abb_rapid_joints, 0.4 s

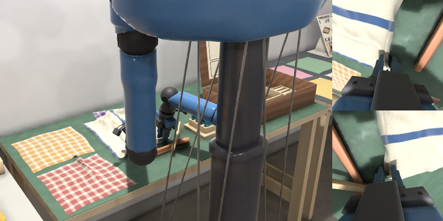R joints -21 -8 107 -5 -86 -69, 422 -103 823, 25 0 -97, 97 0 25, 24. L joints -29 -4 103 -7 -87 -62, 424 58 824, 25 0 -97, -97 0 -25, 24. Torso joints 727. Base. Camera -855 792 1678, 74 -53 -42, -59 -81 -1
T_ROB_R: MoveAbsJ [-21.4,-7.6,106.5,-5.1,-85.6,-68.5], vmax, fine, tool0;
T_ROB_R: g_MoveTo 24.2;
T_ROB_L: MoveAbsJ [-28.7,-4.3,103.5,-7.0,-86.6,-61.7], vmax, fine, tool0;
T_ROB_L: g_MoveTo 23.5;
Set_torso [726.8];
Set_base [0.0,0.0,0.0];

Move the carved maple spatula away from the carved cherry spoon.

T_ROB_R: MoveAbsJ [-21.6,-7.9,108.5,-5.1,-87.3,-68.5], vmax, fine, tool0;
T_ROB_L: MoveAbsJ [-29.2,-4.8,105.6,-7.1,-88.3,-61.4], vmax, fine, tool0;
Set_base [-0.1,-0.2,0.0];
